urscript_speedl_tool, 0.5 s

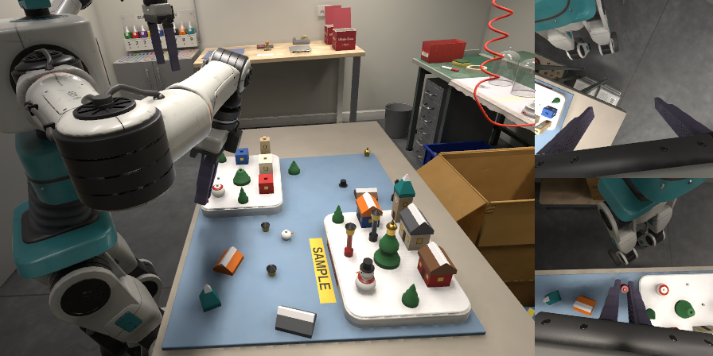R -155 371 576, -32 95 4, 16 1 99, 15. L -325 209 1092, 0 100 0, -55 0 83, 128. Base. Camera 473, -3 51 86, 100 6 0

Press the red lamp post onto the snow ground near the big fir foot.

speedl(in_tool([0.034, 0.233, 0.025, 0.00, 0.00, 0.00]), a=5) # right
rq_move(255) # right
speedl(in_tool([0.000, 0.000, 0.000, 0.00, 0.00, 0.00]), a=5) # left
rq_move(0) # left
set_base([0.000, 0.000, 0.000])
